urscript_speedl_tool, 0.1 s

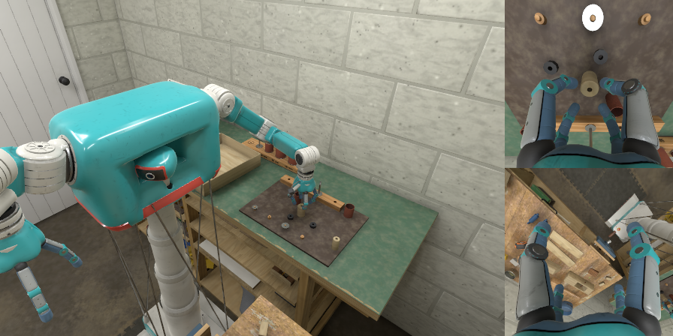R -369 447 302, -5 100 -7, 68 9 73, 126, tips 0 -73 123, 72 0 123, 0 72 123, -72 0 123. L 191 818 927, 0 100 0, -100 0 -6, 47, tips 0 30 123, 30 0 123, 0 -30 124, -30 0 123. Base. Camera 901, -1 58 82, 100 1 0

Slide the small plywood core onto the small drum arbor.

speedl(in_tool([0.000, 0.000, 0.000, 0.00, 0.00, 0.00]), a=5) # right
rq_move(0) # right
set_thumb([0.000, 0.000, 0.000]) # right
set_index([0.000, 0.000, 0.000]) # right
set_middle([0.000, 0.000, 0.000]) # right
set_ring([0.000, 0.000, 0.000]) # right
speedl(in_tool([0.000, 0.002, 0.039, 0.00, 0.00, 0.00]), a=5) # left
rq_move(160) # left
set_thumb([0.000, 0.000, 0.000]) # left
set_index([0.000, 0.000, 0.000]) # left
set_middle([0.000, 0.000, 0.000]) # left
set_ring([0.000, 0.000, 0.000]) # left
set_base([0.000, 0.000, 0.00])
